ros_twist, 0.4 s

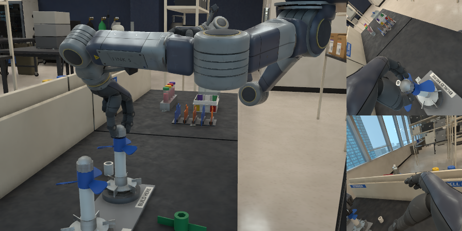R 536 -88 365, -3 85 -52, 94 19 27, 96, tips 15 -12 123, 21 106 124, 4 106 125, -13 107 122, -28 104 102. L 472 373 186, 0 1 -100, -3 100 1, 36, tips 15 -21 124, 23 -71 126, 7 -72 125, -10 -42 57, -22 -42 52. Base. Camera 15 1046 438, 40 -88 -26, -91 -42 1

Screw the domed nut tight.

right_twist: {linear: {x: -0.001, y: 0.001, z: 0.000}, angular: {x: 0.00, y: 0.00, z: 0.00}}
right_gripper: {position: 0.096}
right_thumb: {thumb_x: 0.000, thumb_y: 0.000, thumb_z: 0.000}
right_index: {index_x: 0.000, index_y: 0.000, index_z: 0.000}
right_middle: {middle_x: 0.000, middle_y: 0.000, middle_z: 0.000}
right_ring: {ring_x: 0.000, ring_y: 0.000, ring_z: 0.000}
right_little: {little_x: 0.000, little_y: 0.000, little_z: 0.000}
left_twist: {linear: {x: -0.001, y: 0.001, z: -0.001}, angular: {x: 0.00, y: -0.01, z: 1.97}}
left_gripper: {position: 0.039}
left_thumb: {thumb_x: 0.000, thumb_y: -0.005, thumb_z: 0.000}
left_index: {index_x: 0.000, index_y: 0.003, index_z: 0.000}
left_middle: {middle_x: -0.002, middle_y: -0.001, middle_z: 0.000}
left_ring: {ring_x: 0.000, ring_y: -0.001, ring_z: 0.011}
left_little: {little_x: 0.002, little_y: 0.003, little_z: 0.009}
cmd_vel: {linear: {x: 0.000, y: 0.000}, angular: {z: 0.000}}
